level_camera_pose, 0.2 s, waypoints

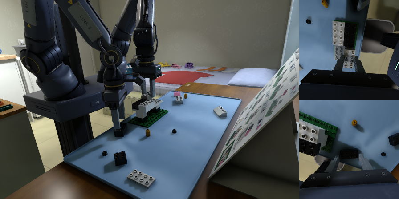R -125 295 609, 0 100 0, -11 0 -99, 63. L -22 252 761, 0 100 0, -84 0 54, 30. Base. Camera 346, -2 34 94, 100 7 0
R469574402500600500489500401063 L494563440500600500416500554030 B500500500

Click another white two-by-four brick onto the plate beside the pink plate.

L495564439500600500416500554000
